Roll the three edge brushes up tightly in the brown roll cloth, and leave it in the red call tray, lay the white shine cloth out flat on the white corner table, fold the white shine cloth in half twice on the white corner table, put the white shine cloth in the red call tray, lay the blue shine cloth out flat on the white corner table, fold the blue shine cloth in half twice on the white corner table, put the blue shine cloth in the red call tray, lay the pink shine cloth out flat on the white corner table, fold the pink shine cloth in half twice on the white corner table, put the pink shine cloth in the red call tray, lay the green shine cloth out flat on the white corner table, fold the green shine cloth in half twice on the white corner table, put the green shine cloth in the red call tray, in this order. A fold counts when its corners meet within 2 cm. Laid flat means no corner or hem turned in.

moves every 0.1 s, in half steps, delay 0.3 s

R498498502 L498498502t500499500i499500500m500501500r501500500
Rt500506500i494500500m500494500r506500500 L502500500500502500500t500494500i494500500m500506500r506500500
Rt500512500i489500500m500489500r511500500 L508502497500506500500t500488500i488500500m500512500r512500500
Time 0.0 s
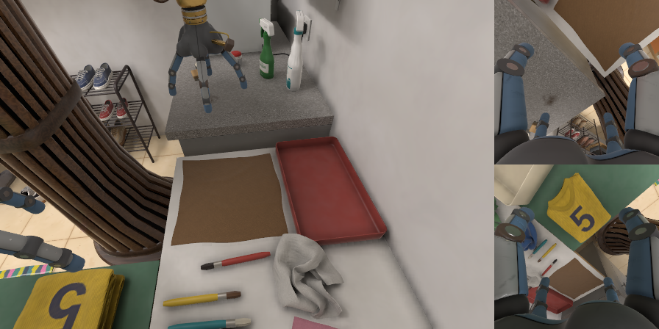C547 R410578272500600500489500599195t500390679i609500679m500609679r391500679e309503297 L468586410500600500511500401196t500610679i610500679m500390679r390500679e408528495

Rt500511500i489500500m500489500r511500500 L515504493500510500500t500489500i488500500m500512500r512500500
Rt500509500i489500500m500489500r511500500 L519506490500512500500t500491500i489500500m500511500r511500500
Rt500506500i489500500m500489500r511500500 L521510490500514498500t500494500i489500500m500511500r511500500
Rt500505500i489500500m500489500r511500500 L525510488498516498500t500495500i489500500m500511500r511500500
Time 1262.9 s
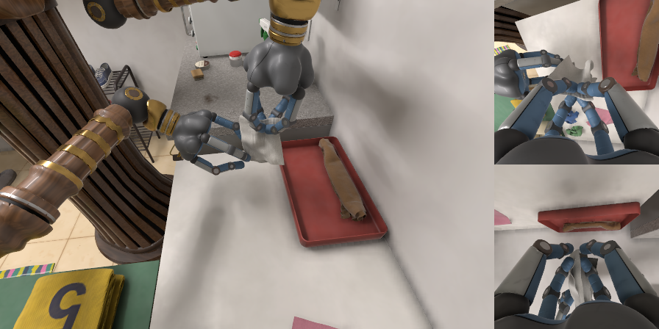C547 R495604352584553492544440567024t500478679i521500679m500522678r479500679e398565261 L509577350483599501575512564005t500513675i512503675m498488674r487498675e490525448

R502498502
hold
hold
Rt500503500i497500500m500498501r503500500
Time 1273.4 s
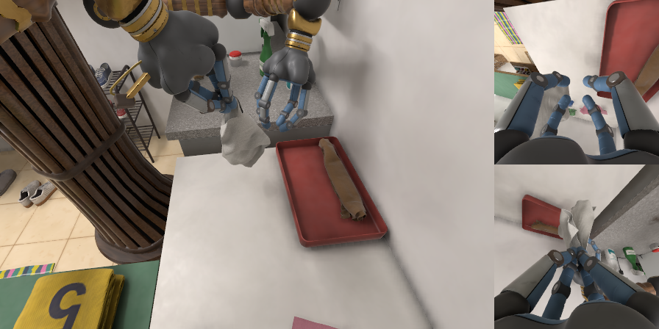C547 R489558346539586533509461592001t500491681i509501683m501512684r490499684e390532255 L516593373472590466561544566042t500531679i531500679m500469679r469500679e492548490

hold
hold
hold
hold
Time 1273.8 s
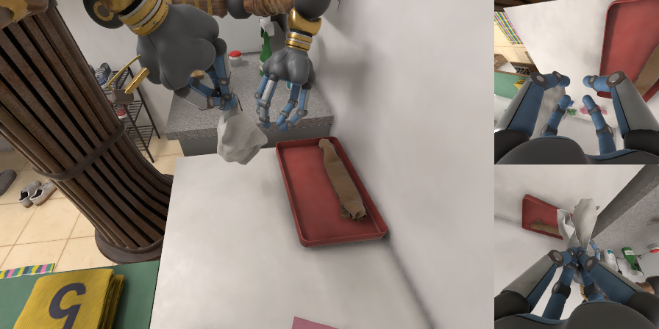C547 R488557346538587533508462592001t500491681i509501683m501512684r490499684e390530255 L516593373472590466561544566042t500531679i531500679m500469679r469500679e492548490

hold
hold
hold
L498498500
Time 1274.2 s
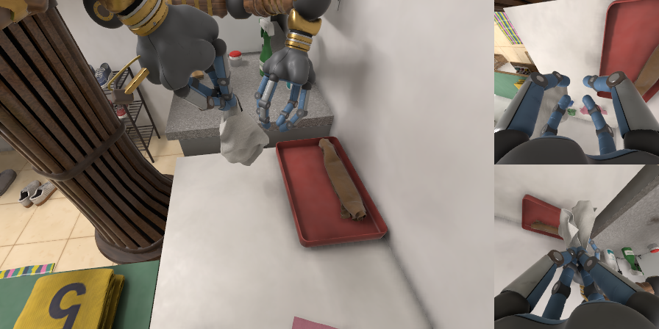C547 R488558346538587533508462592001t500491681i509501683m501512684r490499684e390530255 L516593373472590466561544566042t500531679i531500679m500469679r469500679e492548490

hold
hold
hold
hold
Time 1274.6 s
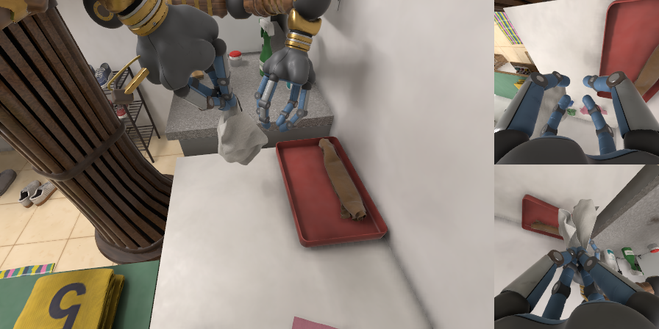C547 R488558346538587533508462592001t500491681i509501683m501512684r490499684e390530255 L516593373472590466561544566042t500531679i531500679m500469679r469500679e492548490

hold
hold
hold
hold
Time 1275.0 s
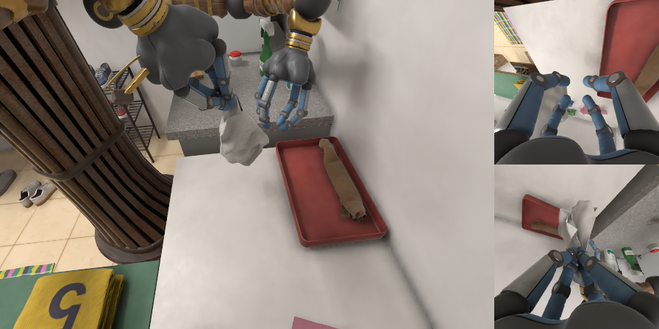C547 R488558346538587533508462592001t500491681i509501683m501512684r490499684e390530255 L516593373472590466561544566042t500531679i531500679m500469679r469500679e492548490

hold
hold
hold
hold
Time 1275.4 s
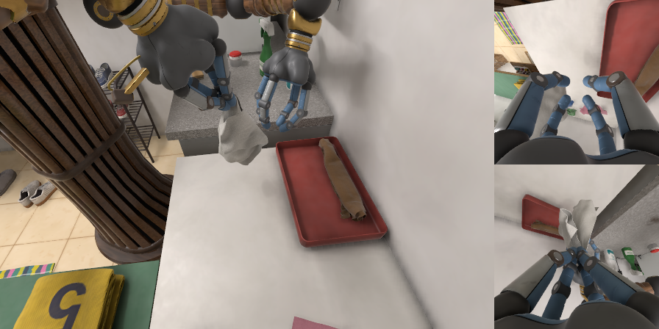C547 R488558346538587533508462592001t500491681i509501683m501512684r490499684e390530255 L516593373472590466561544566042t500531679i531500679m500469679r469500679e492548490

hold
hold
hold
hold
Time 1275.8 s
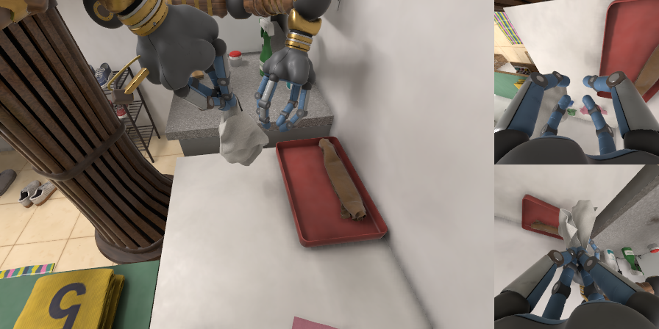C547 R488558346538587533508462592001t500491681i509501683m501512684r490499684e390530255 L516593373472590466561544566042t500531679i531500679m500469679r469500679e492548490

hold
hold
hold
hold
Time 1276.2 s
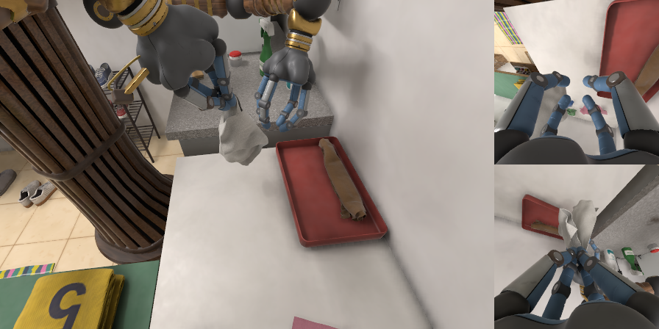C547 R488558346538587533508462592001t500492681i509501683m501512684r490499684e390530255 L516593373472590466561544566042t500531679i531500679m500469679r469500679e492548490

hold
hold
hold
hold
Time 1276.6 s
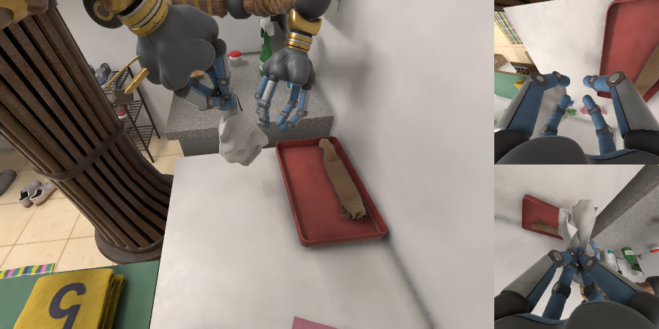C547 R488558346538587533508462592001t500492681i509501683m501512684r490499683e390530255 L516593373472590466561544566042t500531679i531500679m500469679r469500679e492548490

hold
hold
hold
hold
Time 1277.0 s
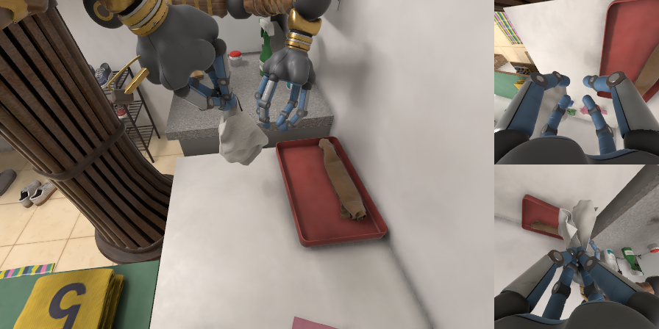C547 R488558346538587533508462592001t500492681i509501683m501512684r490499683e390530255 L516593373472590466561544566042t500531679i531500679m500469679r469500679e492548490

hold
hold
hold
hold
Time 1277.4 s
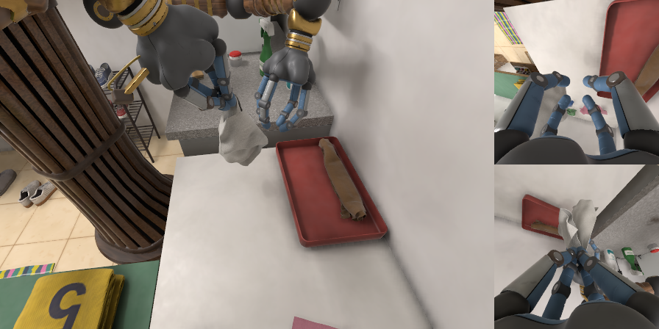C547 R488558346538587533508462592001t500492681i509501683m501512684r490499683e390530255 L516593373472590466561544566042t500531679i531500679m500469679r469500679e492548490

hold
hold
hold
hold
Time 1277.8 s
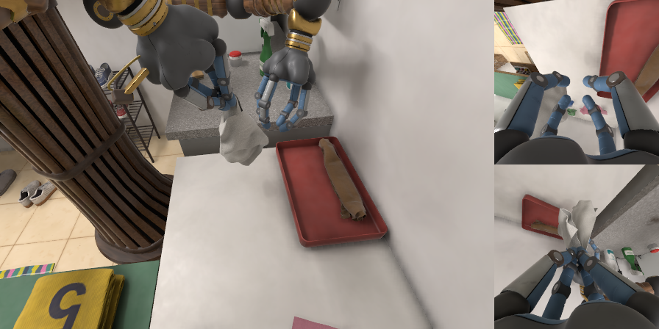C547 R488558346538587533508462592001t500492681i509501683m501512684r490499683e390530255 L516593373472590466561544566042t500531679i531500679m500469679r469500679e492548490

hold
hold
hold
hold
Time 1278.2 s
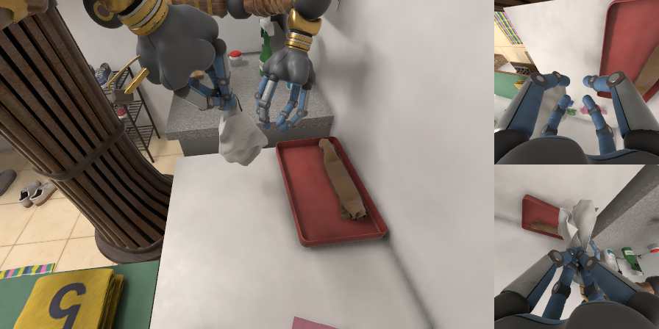C547 R488558346538587533508462592001t500492681i509501683m501512684r490499683e390530255 L516593373472590466561544566042t500531679i531500679m500469679r469500679e492548490

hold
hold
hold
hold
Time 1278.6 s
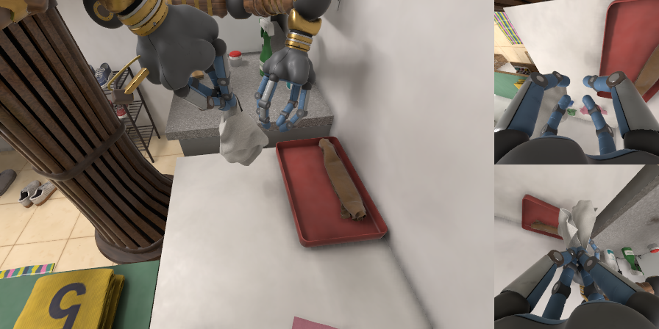C547 R488558346538587533508462592001t500492681i509501683m501512684r490499683e390530255 L516593373472590466561544566042t500531679i531500679m500469679r469500679e492548490

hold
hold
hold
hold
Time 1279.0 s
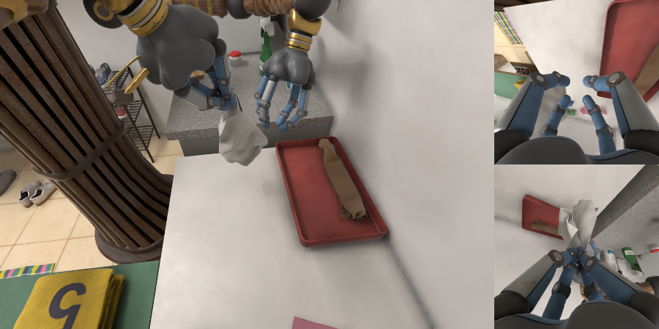C547 R488558346538587533508462592001t500492681i509501683m501512684r490499683e390530255 L516593373472590466561544566042t500531679i531500679m500469679r469500679e492548490

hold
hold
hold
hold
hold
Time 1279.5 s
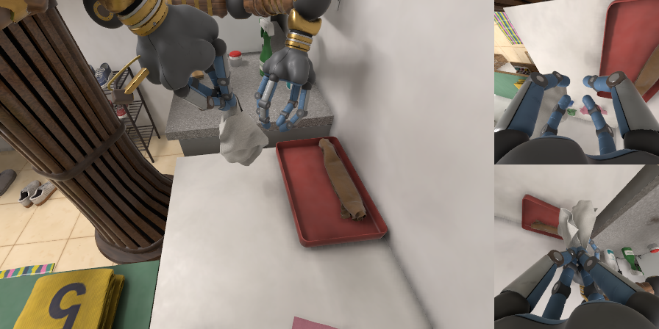C547 R488558346538587533508462592001t500492681i509501683m501512684r490499683e390530255 L516593373472590466561544566042t500531679i531500679m500469679r469500679e492548490

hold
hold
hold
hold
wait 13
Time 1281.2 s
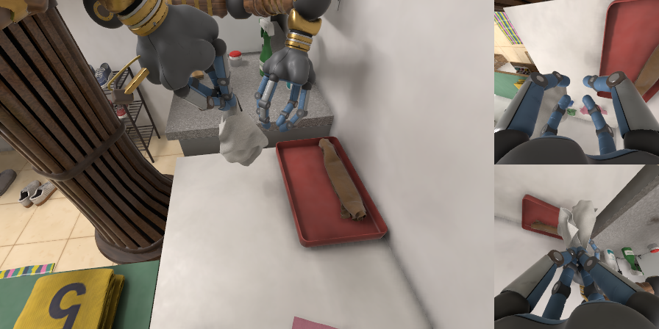C547 R488558346538587533508462592001t500492681i509501683m501512684r490499683e390530255 L516593373472590466561544566042t500531679i531500679m500469679r469500679e492548490

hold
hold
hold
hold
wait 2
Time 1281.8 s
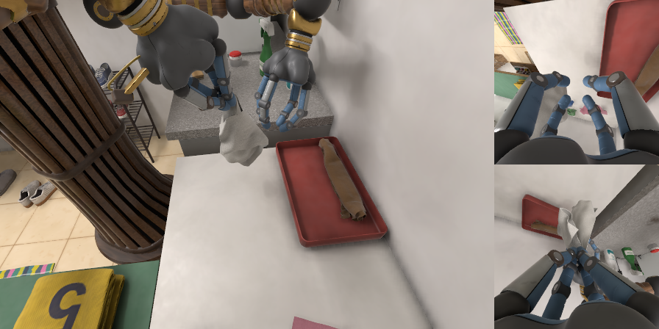C547 R488558346538587533508462592001t500492681i509501683m501512684r490499683e390530255 L516593373472590466561544566042t500531679i531500679m500469679r469500679e492548490

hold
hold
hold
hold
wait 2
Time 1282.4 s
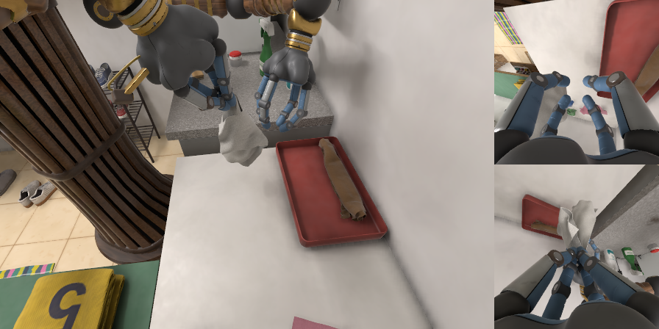C547 R488558346538587533508462592001t500492681i509501683m501512684r490499683e390530255 L516593373472590466561544566042t500531679i531500679m500469679r469500679e492548490

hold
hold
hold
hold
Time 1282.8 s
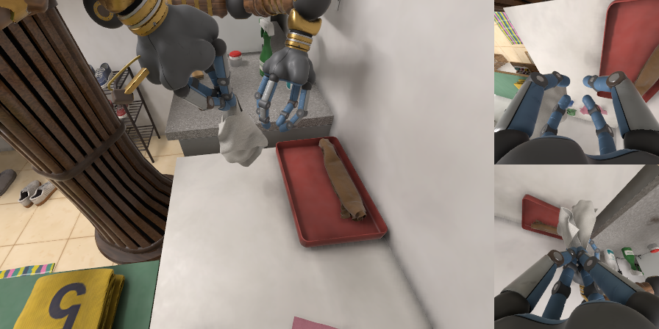C547 R488558346538587533508462592001t500492681i509501683m501512684r490499683e390530255 L516593373472590466561544566042t500531679i531500679m500469679r469500679e492548490

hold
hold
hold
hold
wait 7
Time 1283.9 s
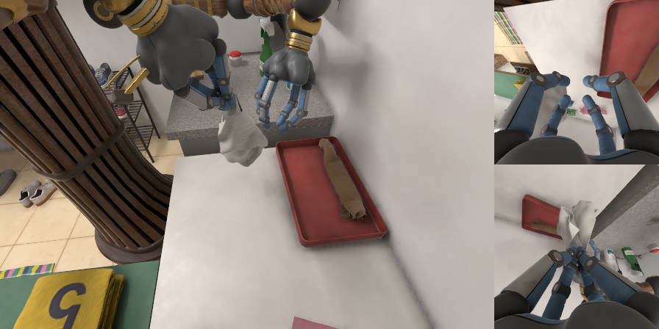C547 R488558346538587533508462592001t500492681i509501683m501512684r490499683e390530255 L516593373472590466561544566042t500531679i531500679m500469679r469500679e492548490

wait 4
Re510518503
Re521542506
Re529558510
Re531556514
Re527554514
R498500502e521536512 L496500502
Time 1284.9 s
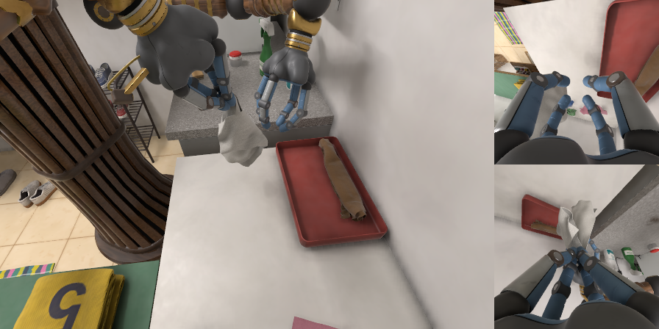C547 R488557346538586533508461592001t500492681i509501683m501512684r490499683e393538256 L516592373472590466561544566042t500531679i531500679m500469679r469500679e492548490

Re513514507
hold
hold
hold
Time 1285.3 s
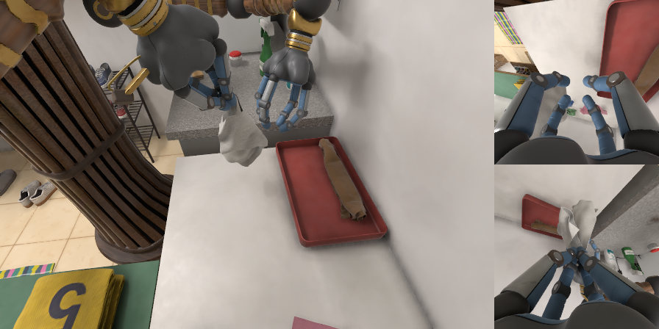C547 R489557346538586533508461592001t500492681i509501683m501512684r490499683e396545258 L516593373472590466561544566042t500531679i531500679m500469679r469500679e492548490

hold
hold
hold
hold
hold
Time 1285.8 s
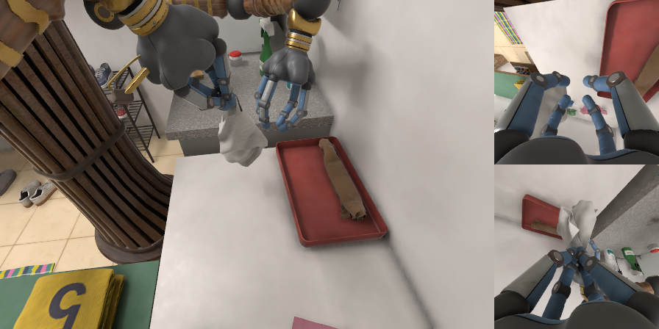C547 R488557346538587533508462592001t500492681i509501683m501512685r490499683e397545258 L516593373472590466561544566042t500531679i531500679m500469679r469500679e492548490

hold
hold
hold
hold
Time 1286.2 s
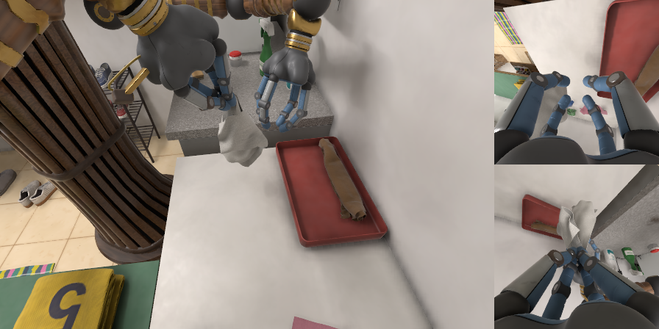C547 R488558346538587533508462592001t500492681i509501683m501512685r490499683e397545258 L516593373472590466561544566042t500531679i531500679m500469679r469500679e492549490

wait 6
R498500502500506500500 L500498500496504500500t500499500i499500500m500501500r501500500
R498504502500512500500 L500500498494510498500
R496506502500516500500 L502502498492516499500r501500500
R496508502500520500500 L502500496490520499500r501500500e501512486
R498510502502524500500 L504500494488522499500
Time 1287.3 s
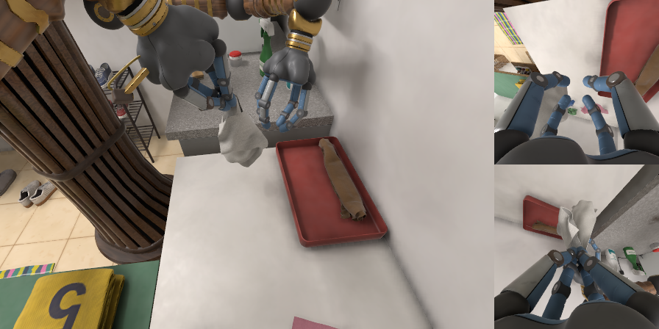C547 R489558346539587531513462591001t500492681i509501683m501512685r490500683e397545258 L516593373471589465563545563041t500530679i530500679m500470679r469500679e492550490

R498510502502526500500 L504502494488524499500
R498512502502530500500 L504502494486528499500
R498512502500532500500 L503502492484530499500
R498512502500532500500 L505504492484530497500e502514472
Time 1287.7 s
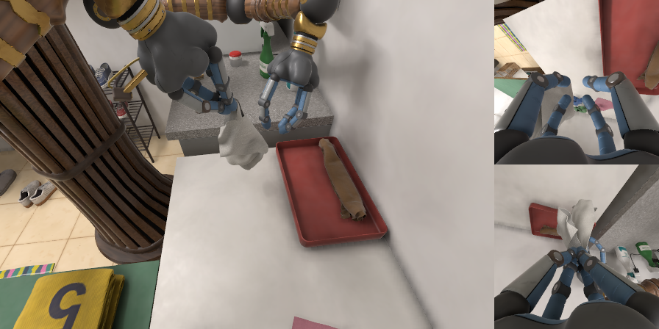C547 R489560346544586524528461587001t500492681i509501683m501512685r490500683e396544258 L517593371466586463573549547040t500530679i530500679m500470679r470500679e492553487

R496512502502532500500 L505502492484530497500e503508468
R496514502502534500500 L505500492484530497500
R498514502500534500500e517486509 L505502492486532497500
R500512502500534500500e521484512 L505502492486532499500
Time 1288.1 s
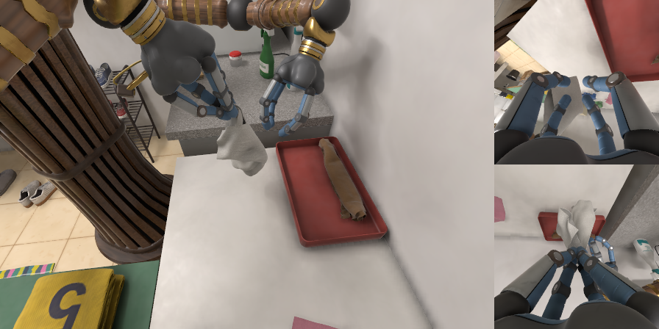C547 R489564346549586514549460577001t500492681i509501683m502512684r490500683e397542258 L519594369458582462582553522040t500530679i530500679m500470679r470500679e492556482

R498512502500532500500e519486511 L503502492484530499500
R498512504500530500500e523490514 L503502492486528499500
R498510504500530500500e525490516 L506500494488526497500
R498510502502526500500e519492513 L504502494488524497500
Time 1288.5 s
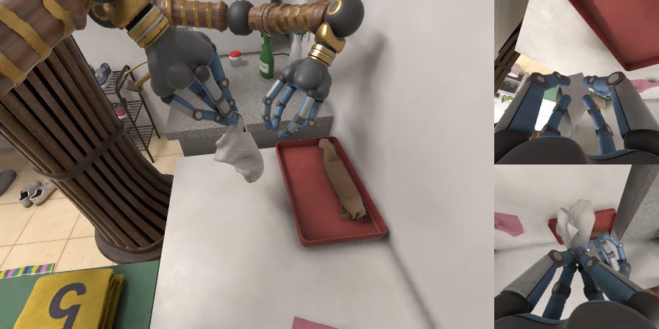C547 R489567345551586502567459562001t500492681i509501683m502512684r490500683e401538260 L520595367449578464585553495040t500530679i530500679m500470679r470500679e493558474

R498508502502522500500 L502500494488522499500
R498508502500520502500 L500500494490518499500
R498506502500516500500 L500500496494514498500
R498502502500512500500 L500500498496510498500
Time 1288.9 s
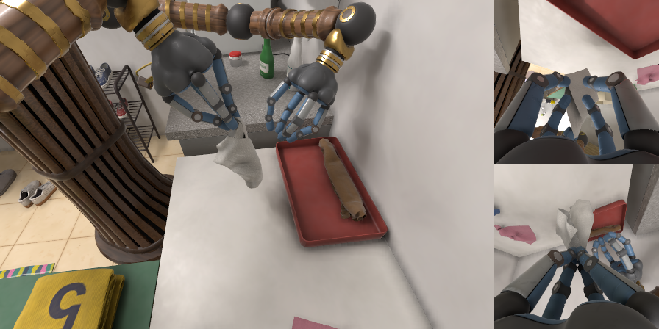C547 R489570345550586492578459546001t500492681i509501683m502512684r490500683e405536263 L521595365443575466582551474040t500530679i530500679m500470679r470500679e493558467

L500498500498506498500
R498500502500504500500
hold
hold
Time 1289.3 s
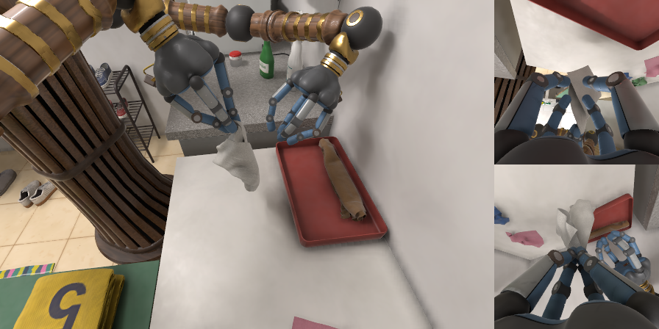C547 R489571345549586488582459539001t500492681i509501683m502512684r490500683e407535265 L522595365441574468580549465040t500530679i530500679m500470679r470500679e493558463

hold
hold
hold
hold
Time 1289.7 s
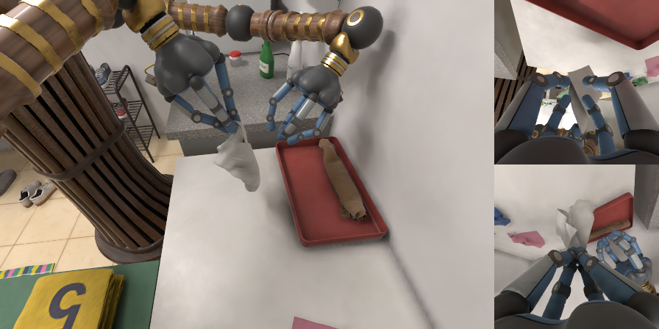C547 R489571345549586488583459538001t500492681i509501683m502512684r490500683e407535265 L522595365441575469580549466040t500530679i530500679m500470679r470500679e493558463

hold
hold
hold
hold
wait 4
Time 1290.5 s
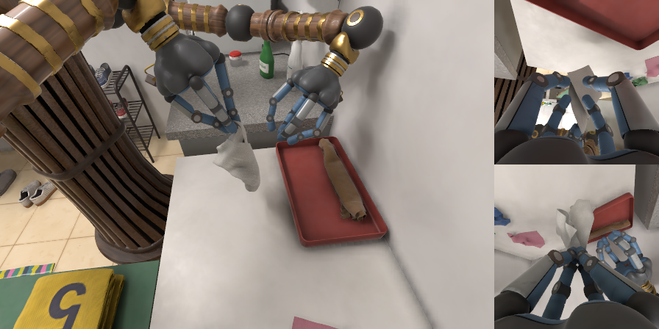C547 R489571345549586488583459538001t500492681i509501683m502512684r490500683e407535265 L522595365441575469580549466040t500530679i530500679m500470679r470500679e493558463

hold
R498498502500504500500 L494500500498498500500t500497500i498500500m500503500r502500500
R498498502500510500500 L492502501498496502500t500497499i497500499m500504499r503500499
R498498502500516500500e506474506 L490502501498494502500t500493497i490500496m500511496r511500496
R498498502500520500500e505452508 L488502501498490500500t500499500i499500500m500502500r501500500
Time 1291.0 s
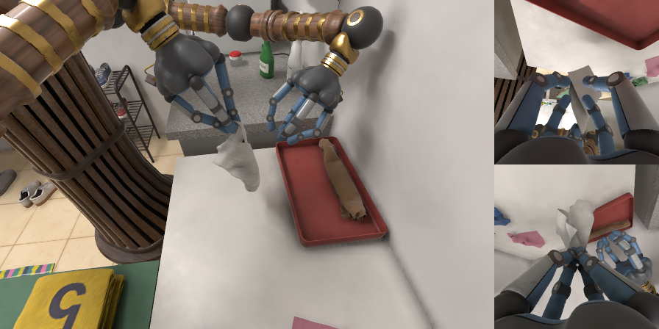C547 R489571345549586487583459537001t500492681i509501683m502512684r490500683e408535265 L521595364441574468580548466039t500529679i530500679m500470679r470500679e493558464

R498496502500522500500e511460513 L486502501498490500500t500496498i494500498m500506497r506500497
R500496502500524500500e520476519 L484502501496490502500t500502502i503500503m500496502r496500502
R500498500502526500500e516466519 L484504499496488502500
R500498502502526498500e509452517 L484506497498486502500i503500502
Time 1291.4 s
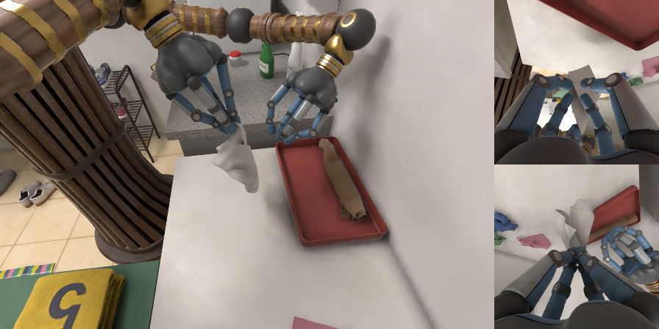C547 R489571345546586481588459525001t500492681i509501683m502512684r490500683e409527268 L519596364443574464582549470029t500525678i525500677m500477677r476500677e492562468

R498498502500526498500e516460523 L484504499498486502500t500501500
R498498502500526500500e516460525 L482502499496488502500
R500498500502526500500e510454523 L484504499496488502500
R500496500502524500500 L484504499496488502500
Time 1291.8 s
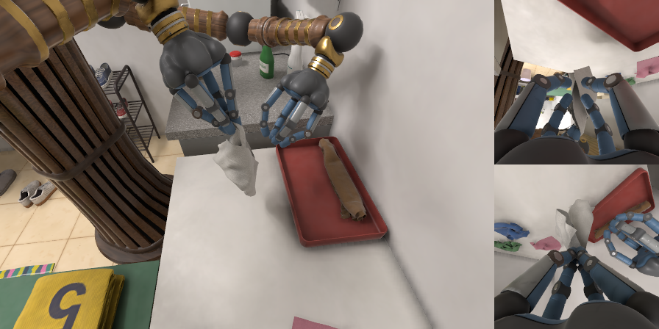C547 R489571344542586472590458506001t500492681i509501683m502512684r490500683e412518272 L516597363446572457584550478033t500527679i526500679m500474679r473500679e491566475

R498498500500520500500 L484504499498488502500
R500498500500516500500 L486504497498490502500
R498498500500510500500 L488502497498492502500
R498498500500506500500e504496506 L490500499498494500500e495506512
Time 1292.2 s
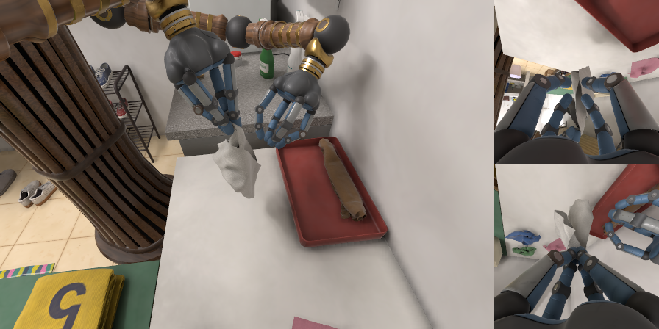C547 R490571344537587466590458490001t500492681i510501683m502512684r490500683e415512276 L513598363449570450585550484034t500527679i526500679m500474679r473500679e490571481

R498498500500504500500 L492500501498494500500e499502508
L492500501
hold
hold
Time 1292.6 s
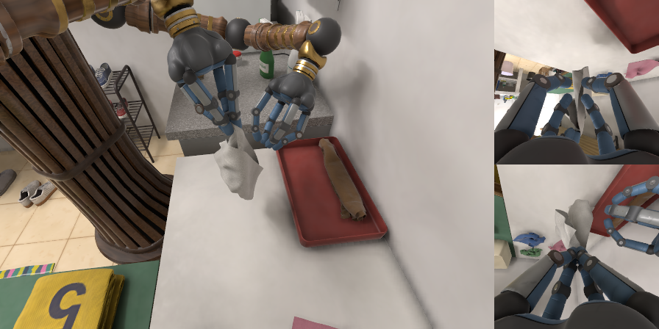C547 R490571344535587464589458484001t500492681i510501683m502512684r490500683e416510278 L511599362451569447585551488034t500527679i526500679m500474679r473500679e489573484

hold
hold
hold
hold
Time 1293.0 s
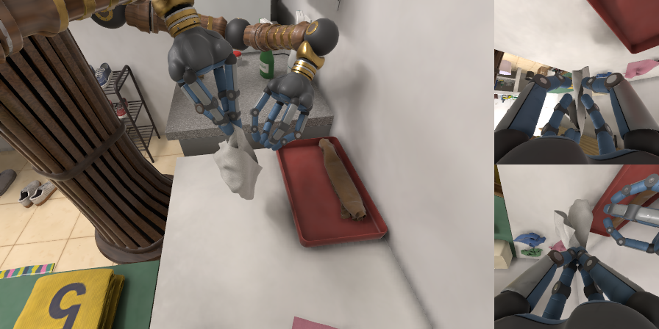C547 R490571344534587464589458484001t500492681i510501683m502512684r490500683e416511278 L511599362451569447585551489034t500527679i526500679m500474679r473500679e489573485

hold
R496498498 L498498500
hold
hold
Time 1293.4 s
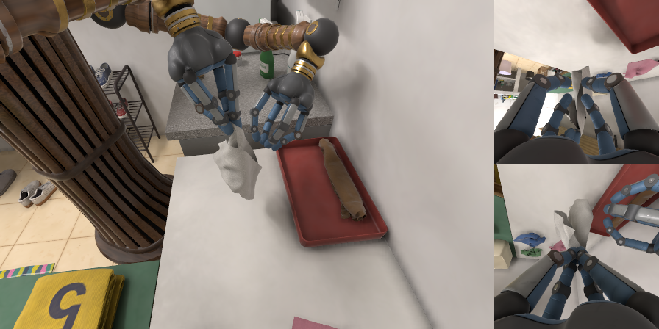C547 R490571344534587464589458484001t500492681i510501683m502512684r490500683e416511278 L511599362451569447585551488034t500527679i526500679m500474679r473500679e489573485

hold
hold
hold
hold
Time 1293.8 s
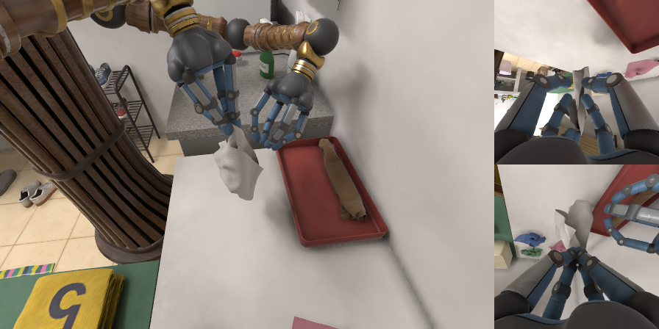C547 R490571344535587464589458484001t500492681i510501683m502512684r490500683e416511278 L511599362451569447585551488034t500527679i526500679m500474679r473500679e489573485

hold
hold
hold
hold
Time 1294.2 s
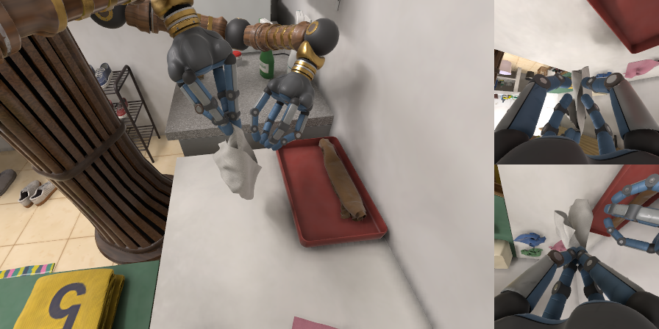C547 R490571344534587464589458484001t500492681i510501683m502512684r490500683e416511278 L511599362451569447585551488034t500527679i526500679m500474679r473500679e489573485

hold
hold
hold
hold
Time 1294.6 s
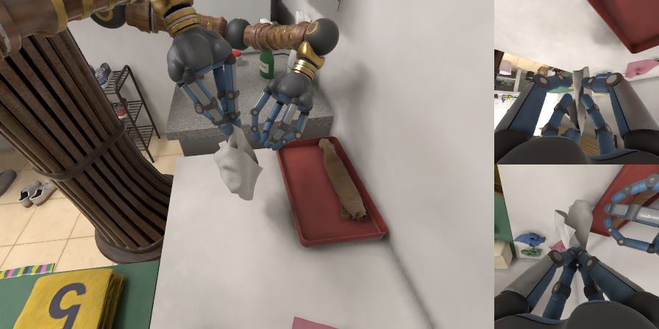C547 R490571344534587464589458484001t500492681i510501683m502512684r490500683e416511278 L511599362451569447585551488034t500527679i526500679m500474679r473500679e489573485

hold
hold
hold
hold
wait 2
